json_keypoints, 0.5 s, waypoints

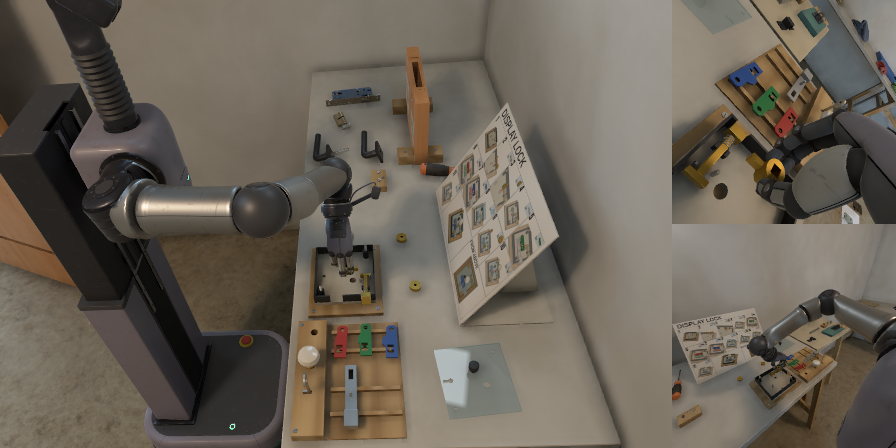R 454 -88 885, 1 -2 -100, 0 -100 2, 13, tips 12 26 104, 19 52 105, 5 52 104, -9 35 47. Base. Camera 525 -853 1778, -8 71 -70, 100 2 -9
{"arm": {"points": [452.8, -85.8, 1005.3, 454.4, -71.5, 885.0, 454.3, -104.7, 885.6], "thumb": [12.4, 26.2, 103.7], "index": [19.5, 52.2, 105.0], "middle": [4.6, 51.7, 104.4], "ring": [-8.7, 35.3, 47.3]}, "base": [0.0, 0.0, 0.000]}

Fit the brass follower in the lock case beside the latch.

{"arm": {"points": [460.0, -72.2, 977.7, 462.3, -64.3, 857.6, 462.3, -84.3, 858.0], "thumb": [15.2, 44.2, 96.5], "index": [17.8, 41.2, 101.1], "middle": [5.2, 43.9, 100.8], "ring": [-8.7, 35.3, 47.2]}}
